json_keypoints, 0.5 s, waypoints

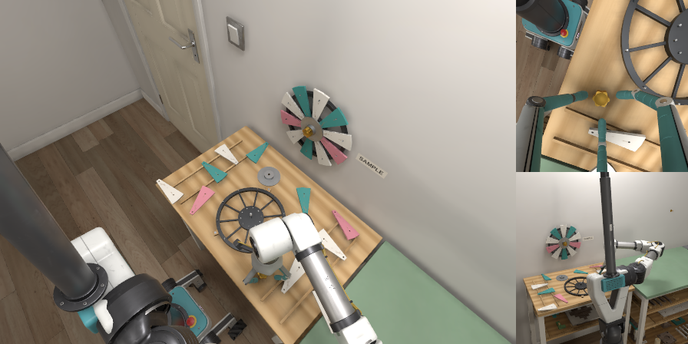R 378 -195 27, 0 0 -100, 99 -14 0, 58, tips 0 -35 200, 31 18 199, -31 18 200. Camera 223 -313 867, 40 39 -83, 71 -71 1
{"arm": {"points": [378.0, -195.4, 147.4, 339.5, -189.9, 27.4, 416.8, -200.5, 27.4], "thumb": [0.0, -35.2, 199.7], "index": [30.7, 18.1, 199.5], "middle": [-30.6, 18.0, 199.5]}}

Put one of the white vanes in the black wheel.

{"arm": {"points": [393.6, -230.9, 156.4, 373.7, -198.0, 36.2, 413.9, -265.2, 36.6], "thumb": [0.0, -35.4, 199.8], "index": [30.4, 18.1, 199.4], "middle": [-30.1, 17.9, 199.5]}}
